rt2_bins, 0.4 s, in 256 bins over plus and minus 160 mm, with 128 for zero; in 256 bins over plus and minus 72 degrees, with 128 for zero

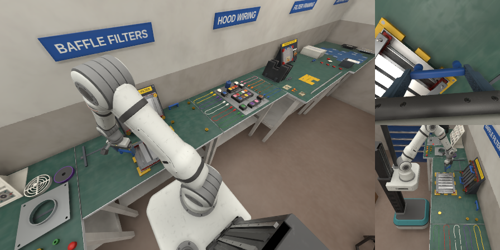R 498 214 88, -1 1 -100, 68 73 0, 97. Base. Camera -13 107 769, 53 -36 -77, -56 -83 0

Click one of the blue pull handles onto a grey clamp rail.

0 143 75 133 128 128 156 70 128 128 128
